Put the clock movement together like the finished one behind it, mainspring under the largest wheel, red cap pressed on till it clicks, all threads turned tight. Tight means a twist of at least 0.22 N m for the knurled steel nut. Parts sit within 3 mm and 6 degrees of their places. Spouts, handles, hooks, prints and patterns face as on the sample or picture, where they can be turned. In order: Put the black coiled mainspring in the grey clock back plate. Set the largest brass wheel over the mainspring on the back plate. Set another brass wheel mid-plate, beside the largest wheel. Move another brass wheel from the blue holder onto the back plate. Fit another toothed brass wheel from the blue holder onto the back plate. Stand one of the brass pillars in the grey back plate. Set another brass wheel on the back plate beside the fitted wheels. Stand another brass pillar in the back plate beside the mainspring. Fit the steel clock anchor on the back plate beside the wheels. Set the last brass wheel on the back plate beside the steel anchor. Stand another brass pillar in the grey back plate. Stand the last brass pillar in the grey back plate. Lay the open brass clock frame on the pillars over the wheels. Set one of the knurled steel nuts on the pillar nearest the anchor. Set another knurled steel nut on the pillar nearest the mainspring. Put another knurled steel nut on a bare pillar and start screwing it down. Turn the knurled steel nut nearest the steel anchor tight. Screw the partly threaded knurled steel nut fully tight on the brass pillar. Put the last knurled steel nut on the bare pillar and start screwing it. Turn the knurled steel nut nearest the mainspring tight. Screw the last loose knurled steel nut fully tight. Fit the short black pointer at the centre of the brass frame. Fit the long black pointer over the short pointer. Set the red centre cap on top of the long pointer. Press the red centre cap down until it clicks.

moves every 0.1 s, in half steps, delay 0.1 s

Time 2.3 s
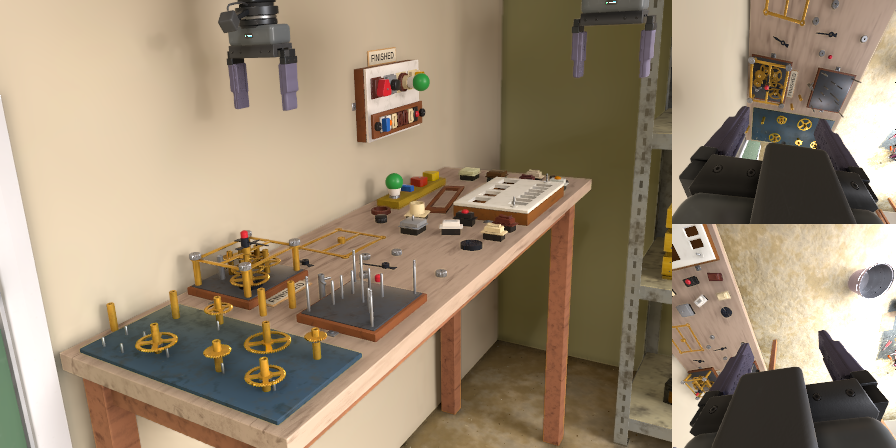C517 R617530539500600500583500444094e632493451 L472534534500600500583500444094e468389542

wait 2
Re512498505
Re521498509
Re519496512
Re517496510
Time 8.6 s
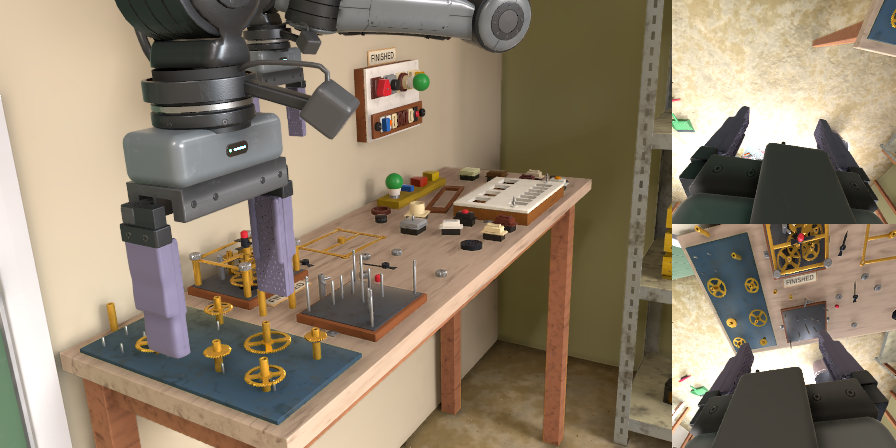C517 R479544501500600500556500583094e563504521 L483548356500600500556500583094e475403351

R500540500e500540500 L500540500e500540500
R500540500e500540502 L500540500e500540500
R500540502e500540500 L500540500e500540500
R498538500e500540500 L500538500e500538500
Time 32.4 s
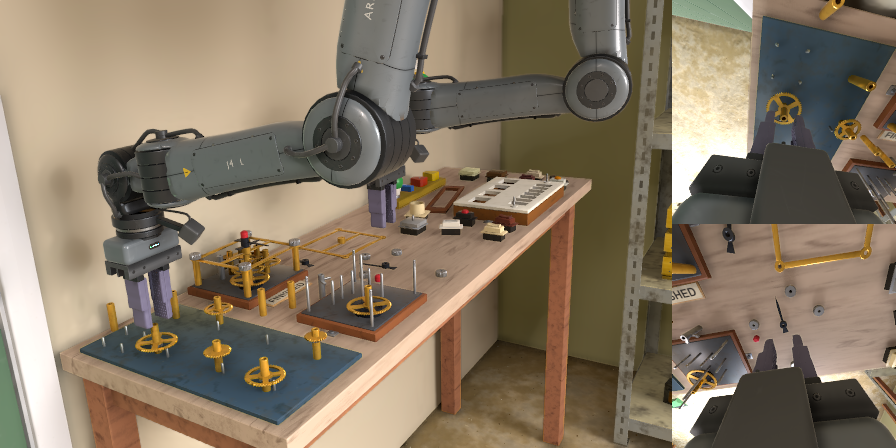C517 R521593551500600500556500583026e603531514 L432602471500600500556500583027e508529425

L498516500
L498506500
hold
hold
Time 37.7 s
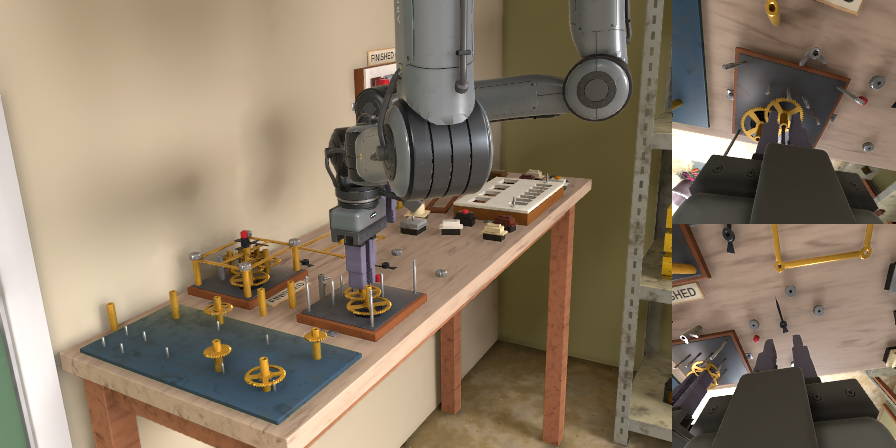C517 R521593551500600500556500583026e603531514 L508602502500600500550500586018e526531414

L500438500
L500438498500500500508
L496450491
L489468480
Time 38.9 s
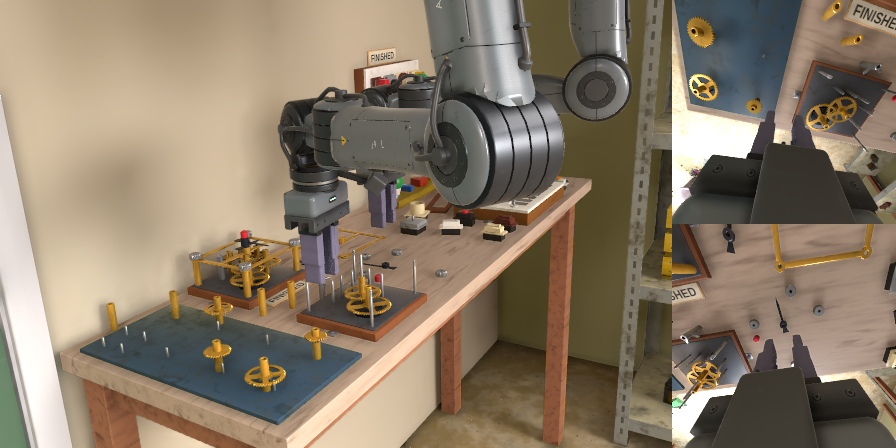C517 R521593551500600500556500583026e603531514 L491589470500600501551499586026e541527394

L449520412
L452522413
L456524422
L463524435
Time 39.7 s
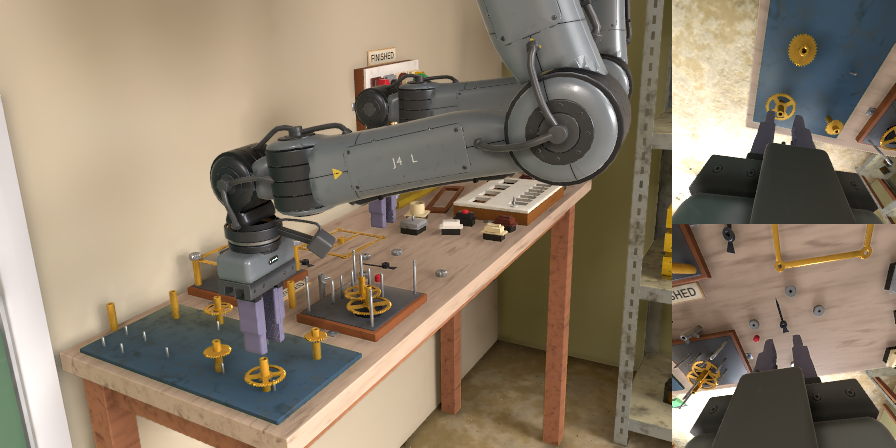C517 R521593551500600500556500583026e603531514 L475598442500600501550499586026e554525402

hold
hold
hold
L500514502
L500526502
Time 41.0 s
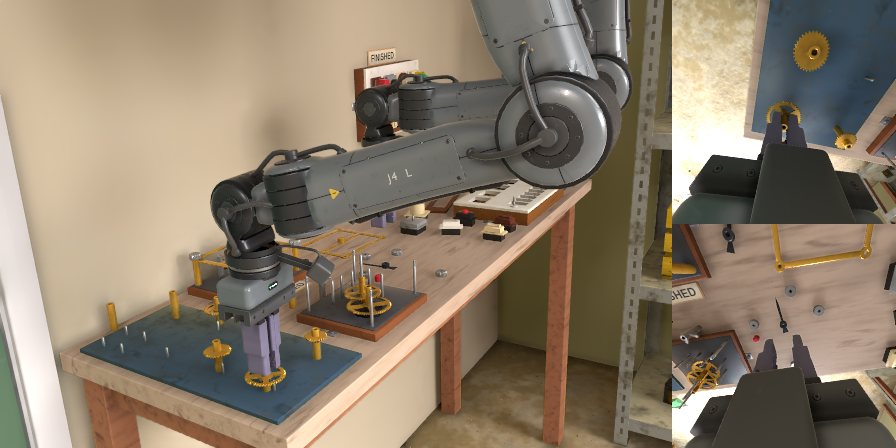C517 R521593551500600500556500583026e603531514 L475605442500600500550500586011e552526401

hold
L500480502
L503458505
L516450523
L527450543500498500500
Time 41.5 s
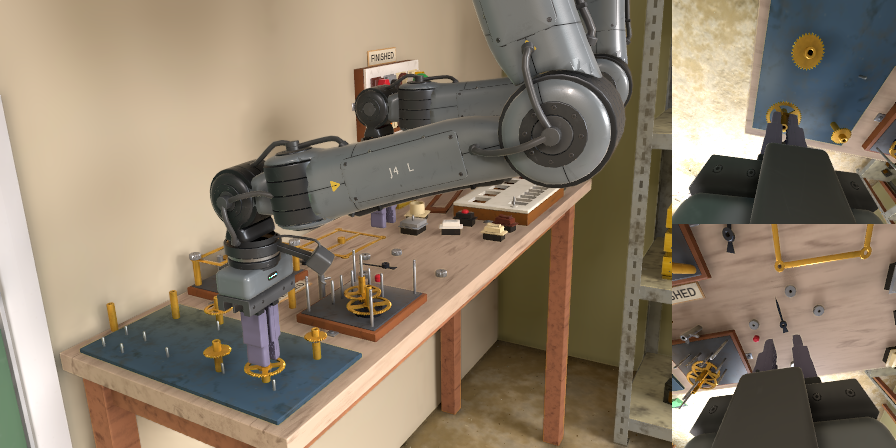C517 R521593551500600500556500583026e603531514 L475601442500600500550500586011e553525401

L538450563
L547454575
L551462582500498498500
L554466584
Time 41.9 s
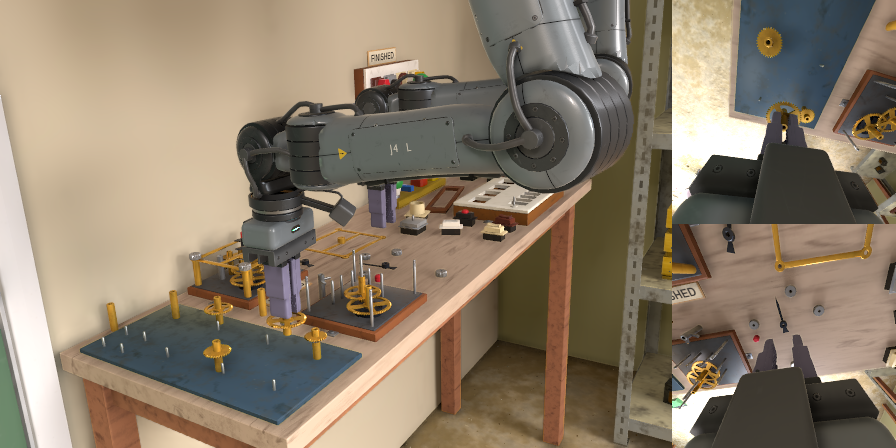C517 R521593551500600500556500583026e603531514 L484590455499600500550500587011e549525393

L554470586
L554474586e449514519
L555478587500498500500e453516536
L555480589e456516548
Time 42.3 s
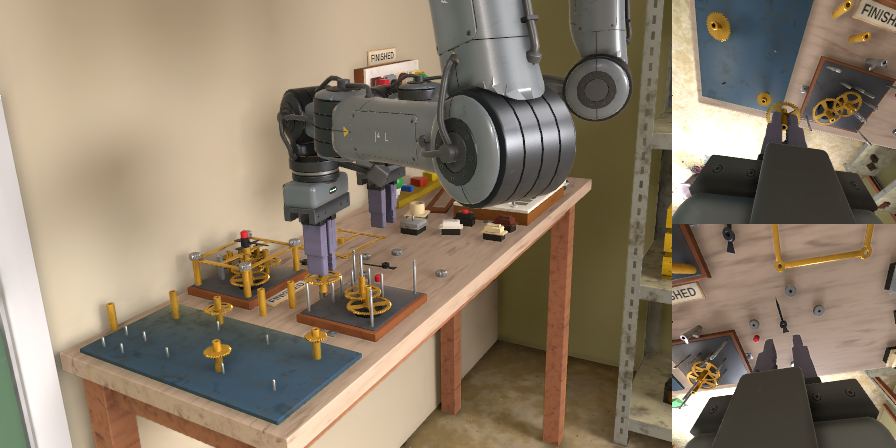C517 R520593551500600500556500583026e603531514 L497583476500600500549501587011e533528395

L555486589502498500500e461514557
L555492589
L553502588
L548512579500498500500
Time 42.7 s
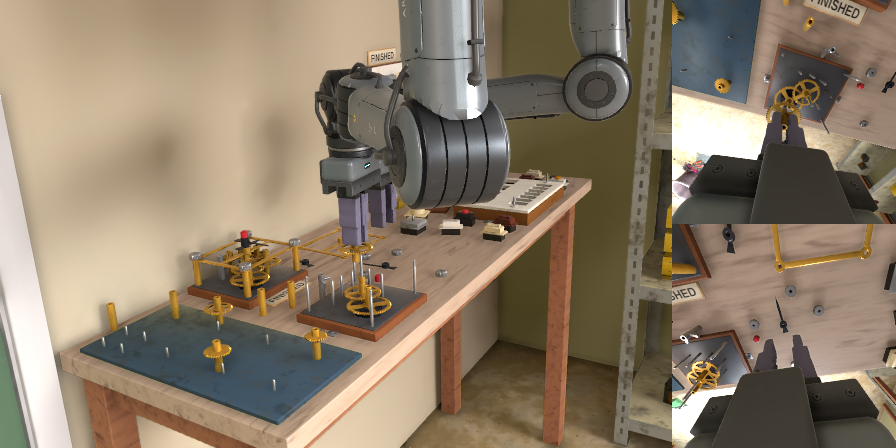C517 R520593551500600500556500583026e603531514 L508581492500600500547501588011e526530404

L537526557
L523538535
L510540516501500498500
L503534505
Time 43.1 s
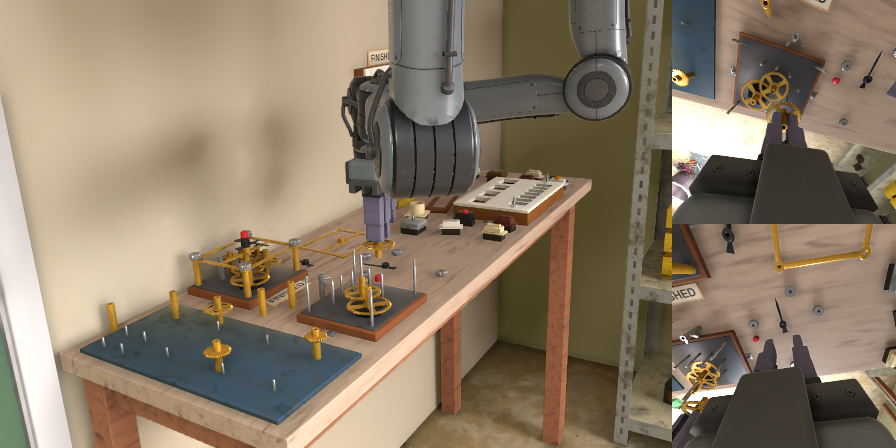C517 R521593551500600500556500583026e603531514 L516586505499600499547501588011e524531416

L500520500
hold
hold
hold
hold
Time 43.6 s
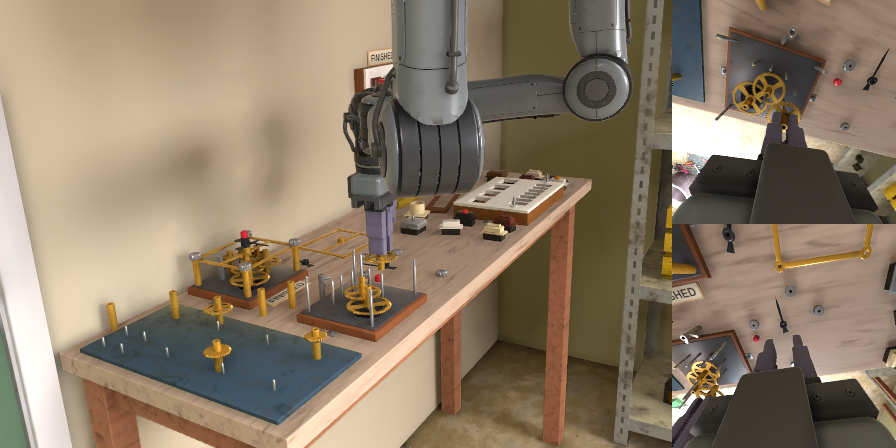C517 R521593551500600500556500583026e603531514 L517591506500600500547500589011e525531416

L500504498
L500508498
L502512500
L502516500
L500524500
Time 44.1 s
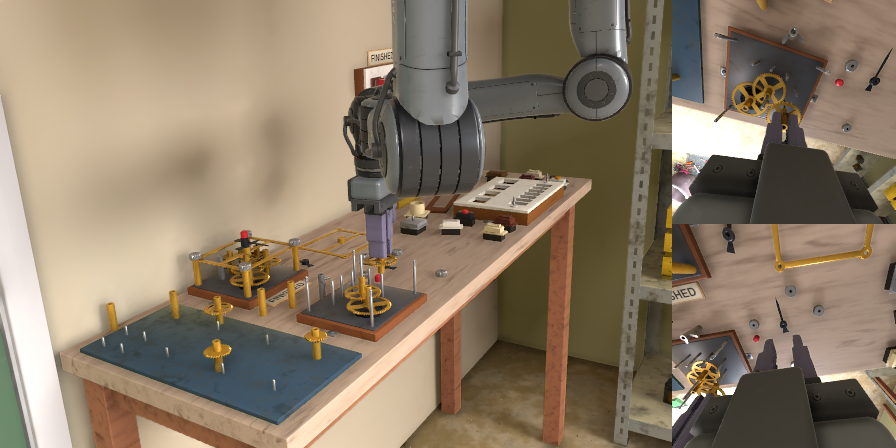C517 R520593551500600500556500583026e603531514 L517593506500600500546500589011e525531416

L500532500
L500536500
L500534500
L500524500
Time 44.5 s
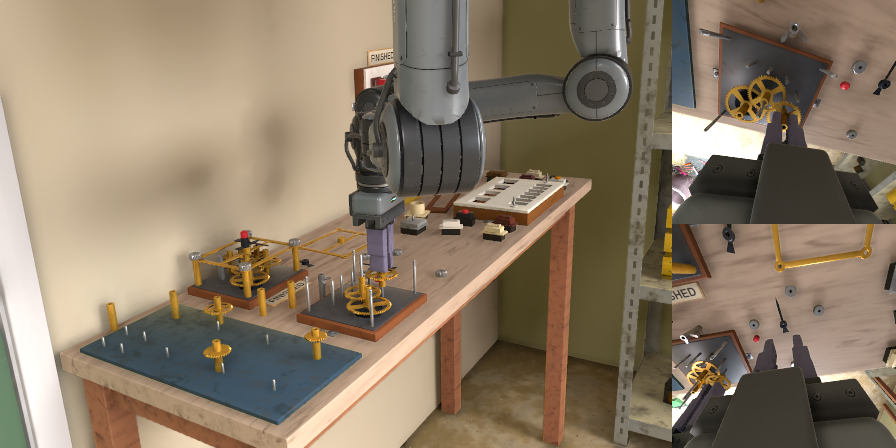C517 R521593551500600500556500583026e603531514 L517600506500600500547500589011e526531417

L500514500500500500510
L500506500500500500508
hold
hold
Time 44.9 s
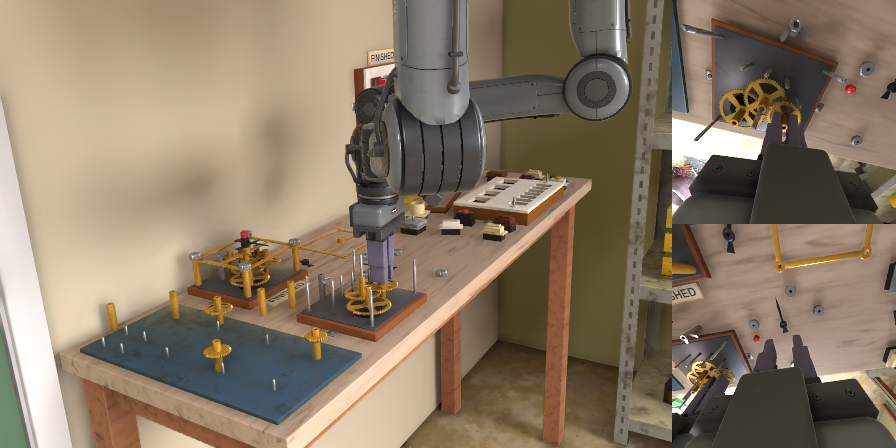C517 R521593551500600500556500583026e603531514 L517603506500600500547500589011e526531418

hold
hold
hold
hold
L500476500
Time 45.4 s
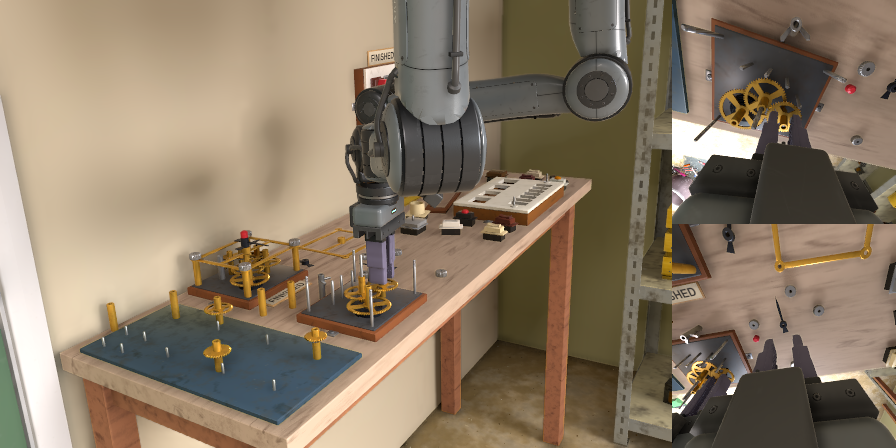C517 R521593551500600500556500583026e603531514 L517603506500600500547500589019e526531418

L500452500
L500438500
L500438498500500500508
L491450498
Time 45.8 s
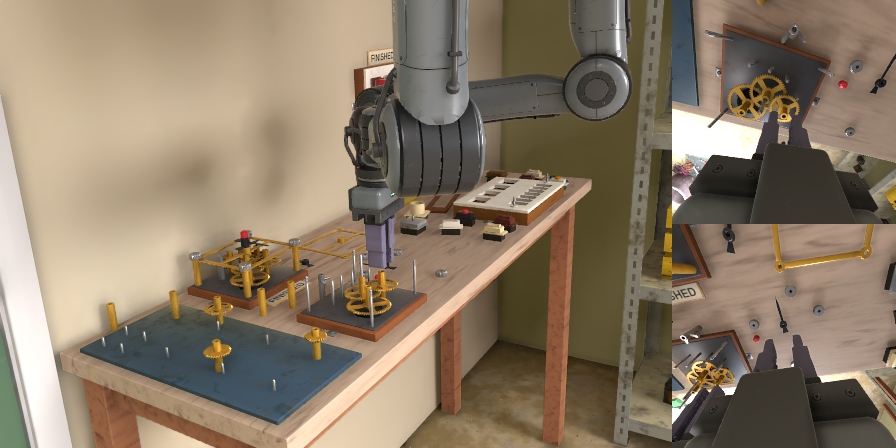C517 R520593551500600500556500583026e603531514 L517594506500600500547500589019e525531416

L481468497500502500500
L457486492500504500500
L433496486498506500500
L413504482498506500500
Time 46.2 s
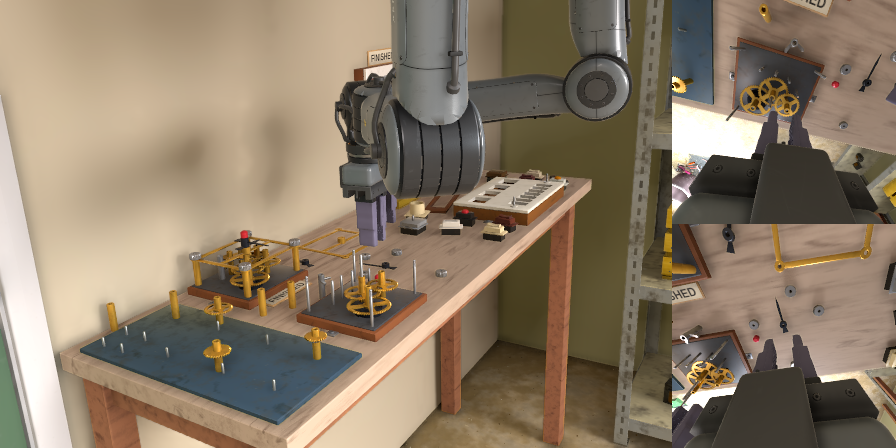C517 R521593551500600500556500583026e603531514 L510586505500600500548500587027e525531415

L401508483500508500500
L399512482500508500500
L399514482500508502500
L399518482500508502500
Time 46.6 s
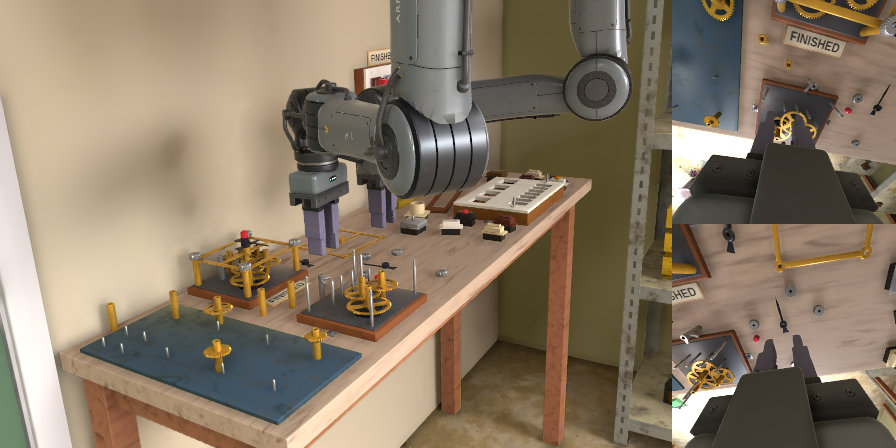C517 R521593551500600500556500583026e603531514 L488588500500600500553500585027e524531419

L399518482500508500500
L401520481500508500500
L403522481500508502500
L413522482500506502500
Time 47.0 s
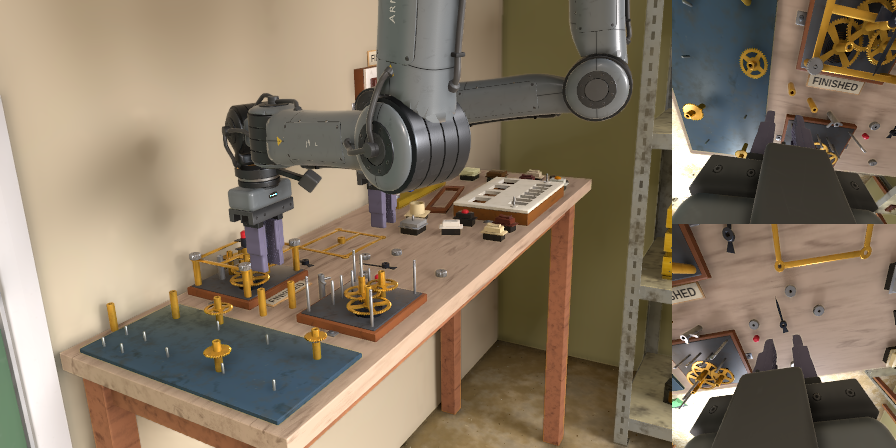C517 R521593551500600500556500583026e603531514 L469592497501600500558500581027e521531423

L429520487500504500500
L451518492500504500500
L468516494
L486512495
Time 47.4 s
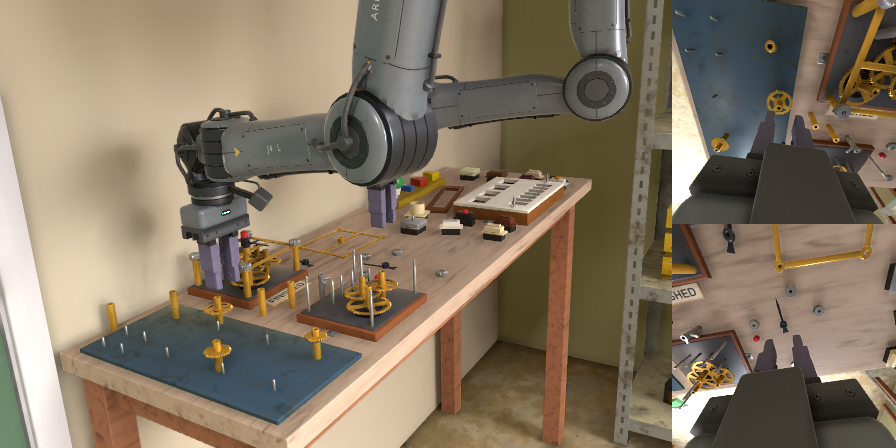C517 R520593551500600500556500583026e603531514 L452597494501600500561499579027e512529428

L496504499
hold
hold
hold
L502514500
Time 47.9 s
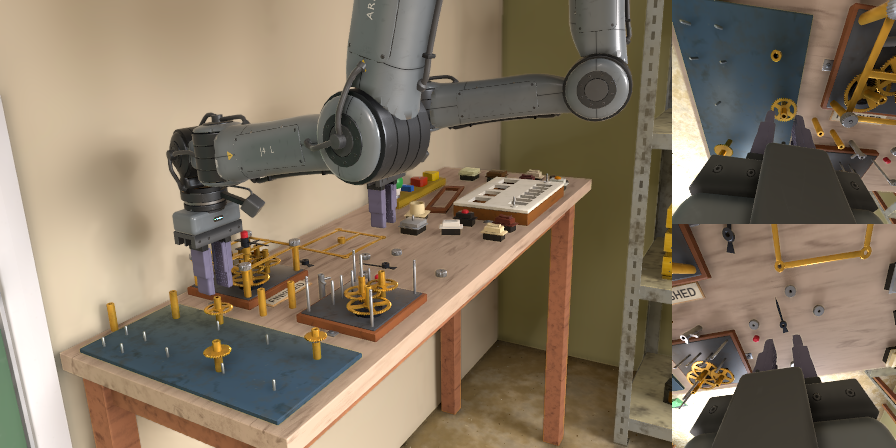C517 R521593551500600500556500583026e603531514 L451598494500600500561500579027e512529428

L502526500
L502530500
L500526500500500500474
L500516500
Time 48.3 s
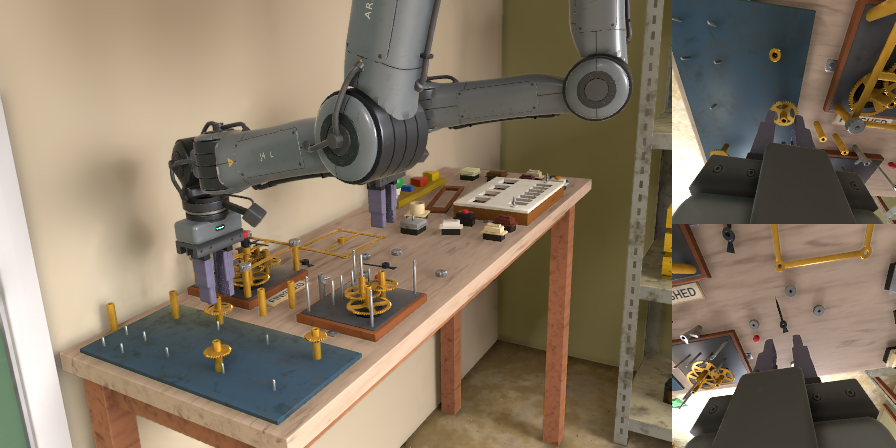C517 R520593551500600500556500583026e603531514 L452603494500600500561500579027e511529429

L500506500
hold
hold
hold
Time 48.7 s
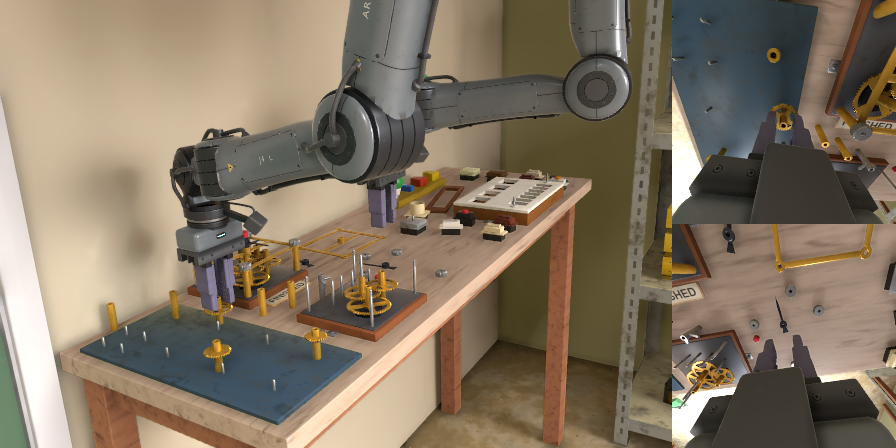C517 R521593551500600500556500583026e603531514 L451605494500600500561500579017e511529429

hold
hold
hold
L500480500
L505460503500502500500
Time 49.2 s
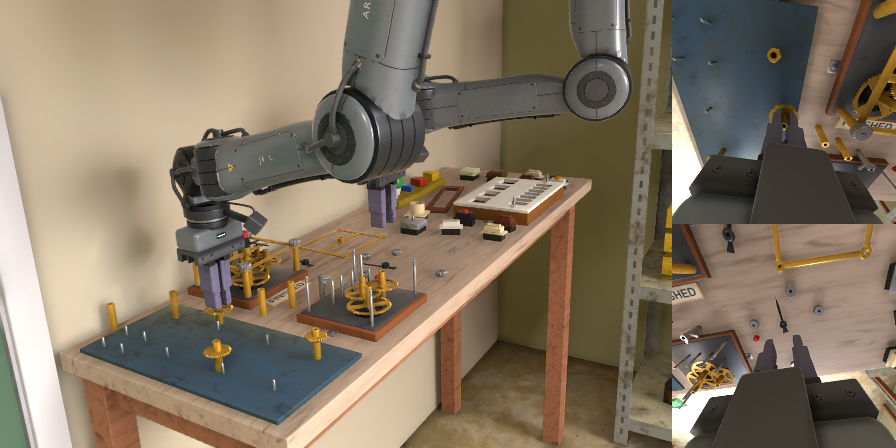C517 R521593551500600500556500583026e603531514 L452605493500600500561500579010e511529429

L527454508500504500500
L551456516500506500500
L574462523500510500500
L587470528500512500500
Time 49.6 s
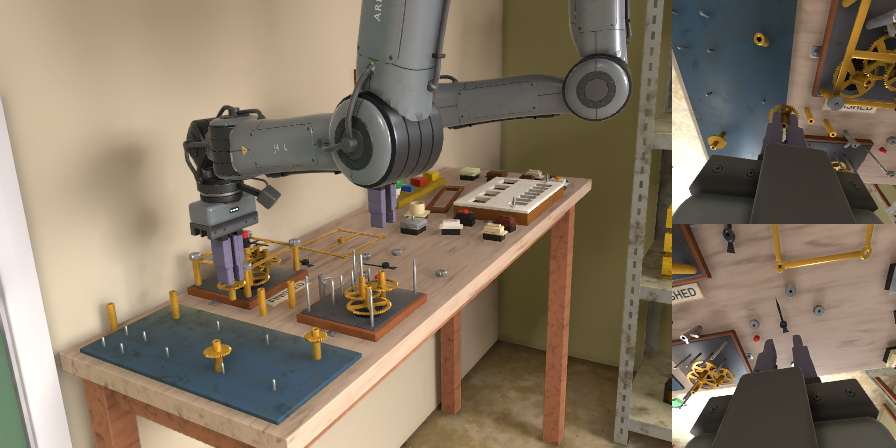C517 R521593551500600500556500583026e603531514 L462594497500600500565500576010e517530426

L596478530500512500500
L598484531500512500500
L598488531500514498500
L598490531500514498500
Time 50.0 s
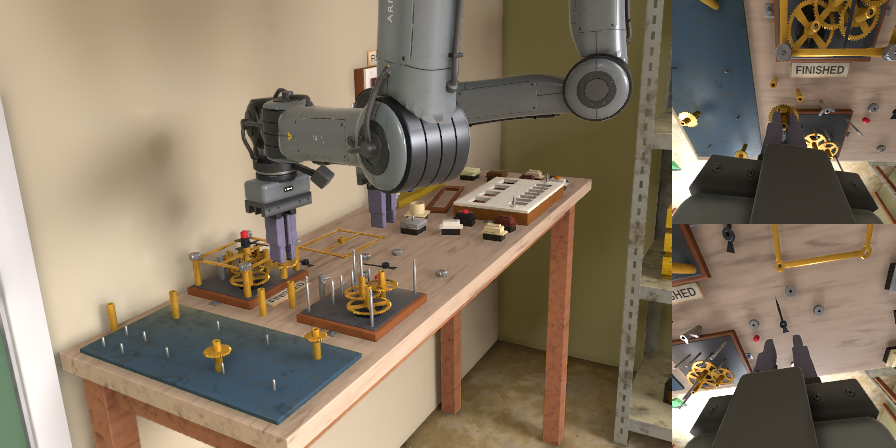C517 R521593551500600500556500583026e603531514 L480590502499600500571500570010e521531423

L597492534500512500500
L596496532500512500500
L585500526500512498500
L571504522500510498500
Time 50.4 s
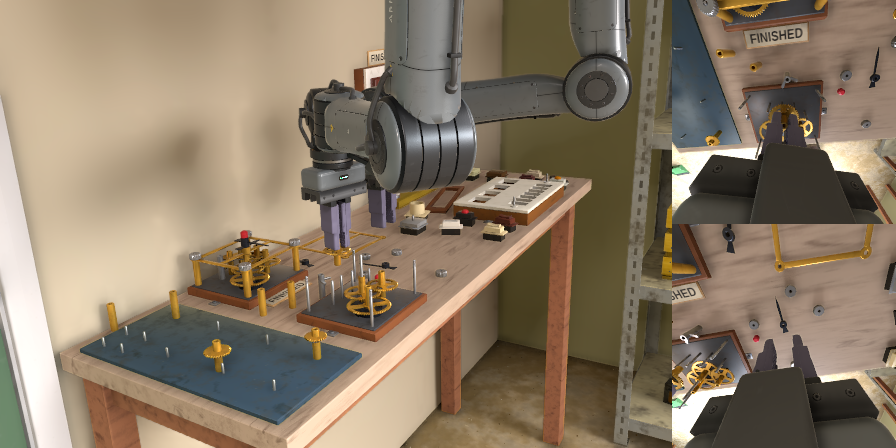C517 R521593551500600500556500583026e603531514 L504589510500600500579500562010e524531422

L552508518500508500500
L534510512
L516506504
L504502501
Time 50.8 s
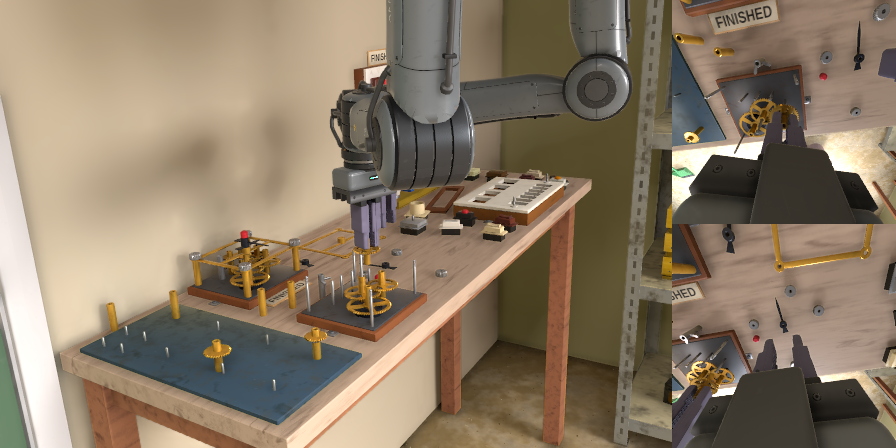C517 R521593551500600500556500583026e603531514 L512590512500600500581501559010e524531423

hold
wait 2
L500504500500502500500
L500508500
L498512500
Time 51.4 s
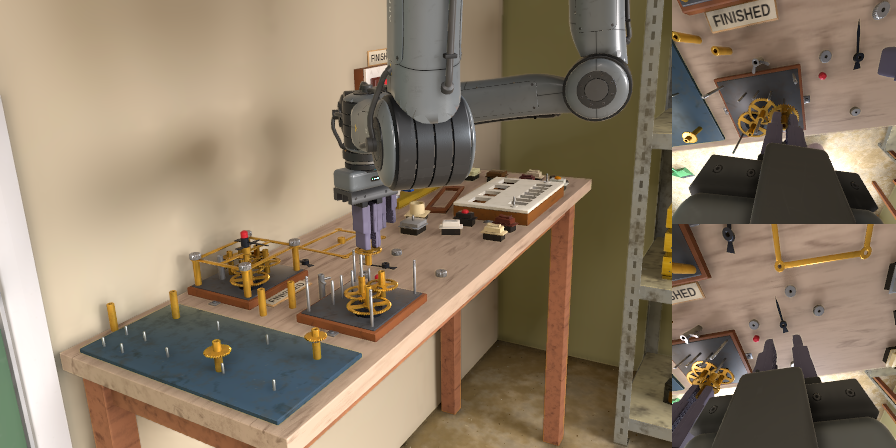C517 R521593551500600500556500583026e603531514 L512591512500600500581500558010e524531423

L498516500
L500524500
L500532500
L500536500
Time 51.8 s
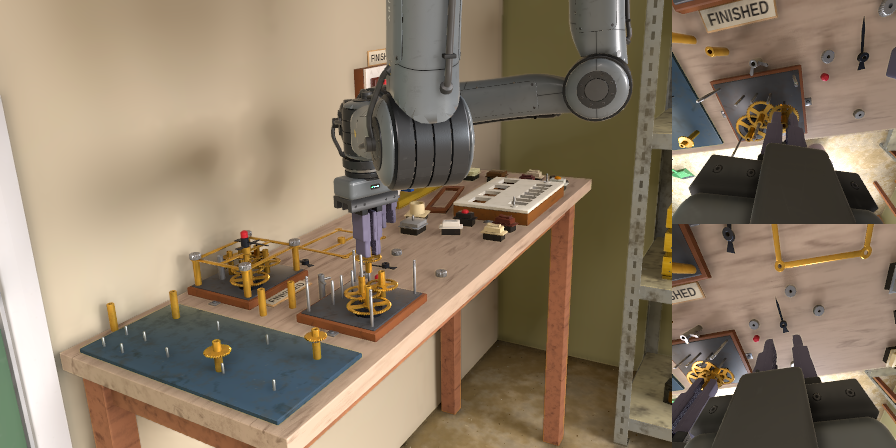C517 R521593551500600500556500583026e603531514 L512595513500600500581500558010e524531424

L500534500
L500524500
L500514500502500500510
L500506500500500500509
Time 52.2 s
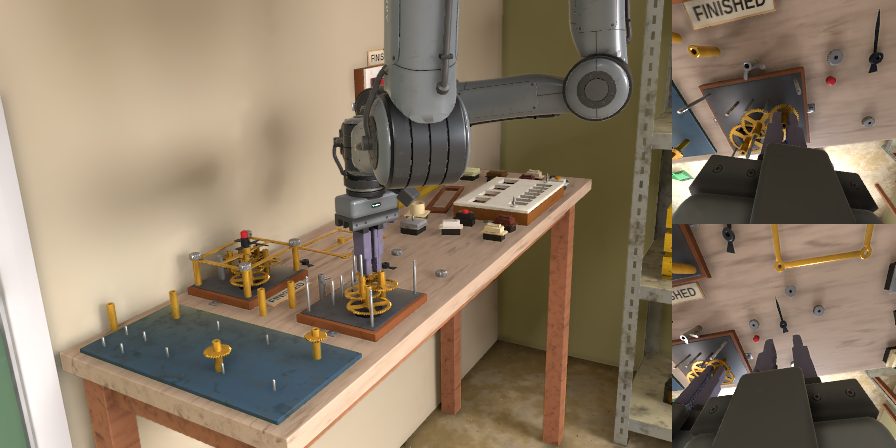C517 R521593551500600500556500583026e603531514 L512602512500600500581500558010e523531424

hold
hold
hold
hold
